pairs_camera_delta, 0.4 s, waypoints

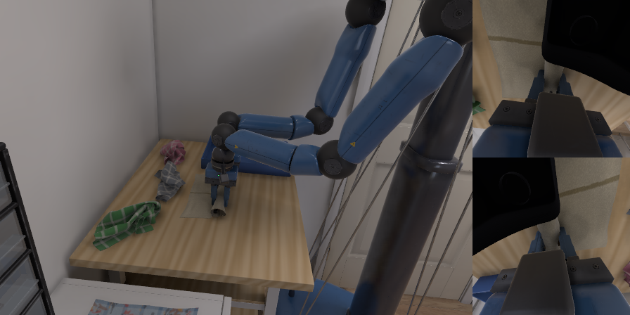R -41 87 1109, -8 89 44, -99 -11 5, 32. L -52 139 998, -8 90 44, 99 11 -4, 28. Base. Camera 583, 6 -90 -44

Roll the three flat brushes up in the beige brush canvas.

R: position x=+5 y=+0 z=+0 rotation rx=+0.0 ry=-0.1 rz=-0.5 grip=-3 | L: position x=+5 y=+1 z=+0 rotation rx=-0.1 ry=+0.0 rz=-0.8 grip=-3 | base forward=-1 left=+0 turn_left=+0.0
